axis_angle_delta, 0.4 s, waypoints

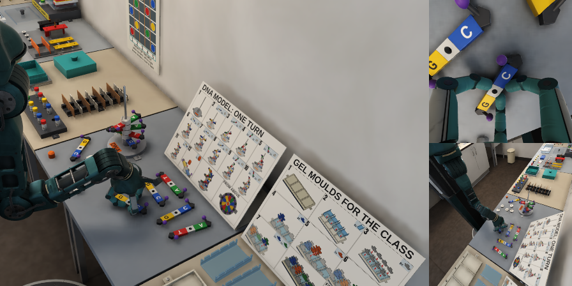R 347 -41 -1, 0 0 -100, -92 -40 0, 22, tips 0 -24 136, 15 9 135, -14 8 136. Base. Camera -39 -939 1016, 49 63 -61, 83 -56 8

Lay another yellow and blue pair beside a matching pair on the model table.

position: 0.0 0.0 0.0; rotation: 0.66 -0.38 0.65 0.1; gripper: 2.9; thumb: 0.0 -0.3 0.0; index: 0.4 0.2 0.0; middle: -0.2 0.1 0.0
